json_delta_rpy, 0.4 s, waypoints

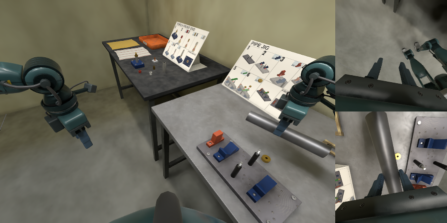R 446 -380 970, 4 -5 -100, -73 69 -6, 42. L 387 254 985, 0 0 -100, -65 -76 0, 46. Base. Head 0 41. Camera 114 0 1335, 75 0 -66, 0 -100 0

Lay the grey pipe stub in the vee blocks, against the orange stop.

{"right": {"position": {"x": 2.8, "y": 66.0, "z": 17.9}, "rotation": {"roll": 2.9, "pitch": 1.8, "yaw": 3.6}, "grip": 0.29}, "left": {"position": {"x": -0.4, "y": 0.3, "z": -0.5}}, "base": {"forward": 0.0, "left": -0.1, "turn_left": 0.0}}
